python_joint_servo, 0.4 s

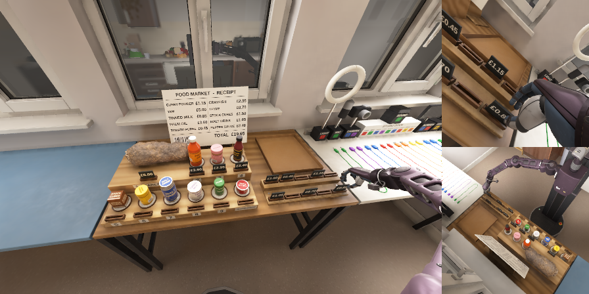R joints 71 76 -105 44 154 -36 -65, 445 -610 75, 7 0 -100, 100 0 7, 20, tips 13 23 105, 20 56 105, 6 55 105, -8 34 55, -18 33 50. Torso joints 684. Base. Head -8 40. Camera 134 -15 614, 75 -10 -65, -13 -99 0
arm.servo_j([1.232, 1.329, -1.837, 0.765, 2.693, -0.636, -1.133])
arm.gripper.move(0.020)
arm.move_thumb(0.013, 0.023, 0.105)
arm.move_index(0.020, 0.056, 0.105)
arm.move_middle(0.006, 0.055, 0.105)
arm.move_ring(-0.008, 0.034, 0.055)
arm.move_little(-0.018, 0.033, 0.050)
torso.move(0.684)
base.move(0.000, 0.000, 0.000)
head.move(-0.131, 0.706)

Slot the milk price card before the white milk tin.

arm.servo_j([1.104, 1.296, -1.720, 0.713, 2.717, -0.637, -1.178])
arm.gripper.move(0.005)
arm.move_thumb(0.013, 0.032, 0.105)
arm.move_index(0.020, 0.049, 0.105)
arm.move_middle(0.006, 0.048, 0.105)
torso.move(0.681)
